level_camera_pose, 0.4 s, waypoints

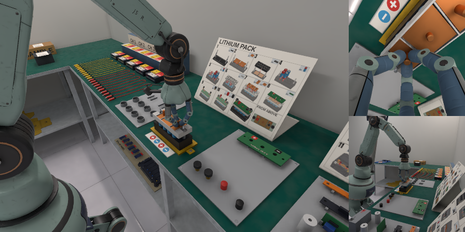R -9 398 542, 3 100 0, 65 -1 76, 5, tips 0 -10 147, 9 5 147, -9 5 146. Base. Camera 490, -3 57 82, 100 5 0
R498599385503600500565499576005t500500500i500500500m500500500 B500500500

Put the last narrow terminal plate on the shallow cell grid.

R498599385503600499565498576012t500495500i504502500m496502500
